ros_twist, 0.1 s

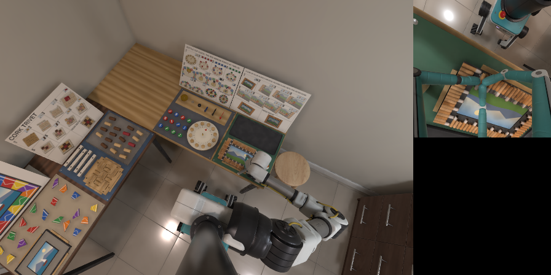R 342 -110 -8, 1 10 -99, 9 99 10, 3, tips 0 -10 166, 5 4 168, -5 4 167. Camera 27 14 1178, 33 15 -93, 39 -92 0

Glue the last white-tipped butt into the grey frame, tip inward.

twist: {linear: {x: 0.000, y: 0.000, z: 0.000}, angular: {x: 0.00, y: 0.00, z: 0.00}}
gripper: {position: 0.007}
thumb: {thumb_x: 0.000, thumb_y: -0.050, thumb_z: 0.010}
index: {index_x: 0.060, index_y: 0.030, index_z: 0.010}
middle: {middle_x: -0.060, middle_y: 0.040, middle_z: 0.010}
